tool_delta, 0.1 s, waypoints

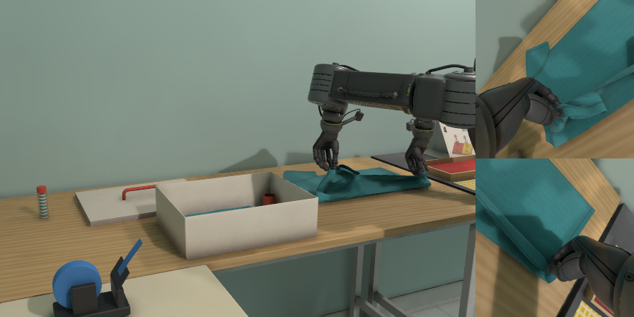R 584 446 1557, 21 85 -48, -34 53 78, 0, tips 14 40 102, 18 49 107, 4 45 105, -10 40 102, -24 41 92. L 288 404 1469, 17 90 -40, 36 -43 -83, 0, tips 13 -35 103, 18 -48 105, 3 -48 104, -10 -44 102, -23 -45 92. Base. Camera 492, 0 25 97, 100 0 0

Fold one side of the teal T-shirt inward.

R500509500508500500500t500509496i499488496m500497498r500500500l500501500 L501475506502500501500t501490496i500507498m500500500r500499500l500499500 B501500499
